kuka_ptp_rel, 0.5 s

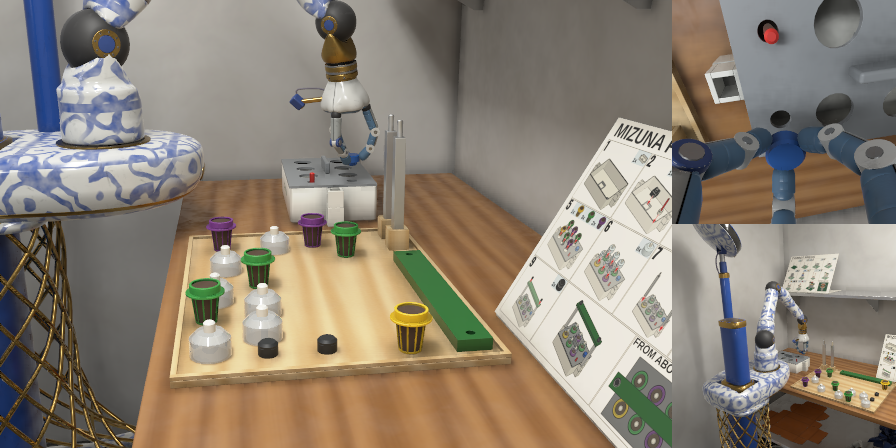R joints -29 33 -31 114 40 35 -82, 511 54 131, 13 10 -99, 60 78 16, 24, tips 0 -19 146, 17 10 146, -19 11 146. Torso joints 585. Base. Camera 278 -1319 394, 14 95 -28, 99 -15 0

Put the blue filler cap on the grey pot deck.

PTP_REL {A1 3.11, A2 2.74, A3 4.19, A4 0.67, A5 3.81, A6 -4.19, A7 -3.59}
GRIP(9.7)
